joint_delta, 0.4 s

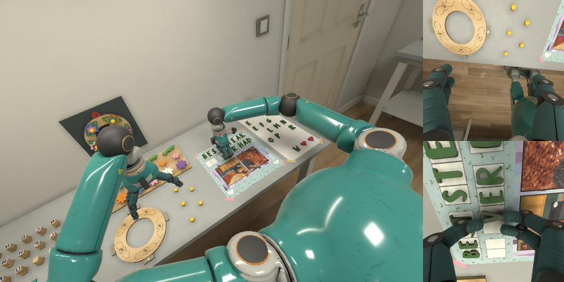R joints 113 35 -70 76 -93 93 70, 564 -5 9, -1 0 -100, -100 8 1, 26, tips 0 -23 130, 12 22 131, -12 17 130. L joints 105 101 -37 115 -60 115 -39, 385 339 235, 0 -1 -100, 0 -100 1, 126, tips 0 75 145, 12 -74 147, -12 -74 147. Torso joints 346. Base. Camera 10 298 717, 66 -30 -69, -55 -82 -17

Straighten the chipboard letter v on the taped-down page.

R494499497500496494499485t500503499i500497499m500500500 B500500500
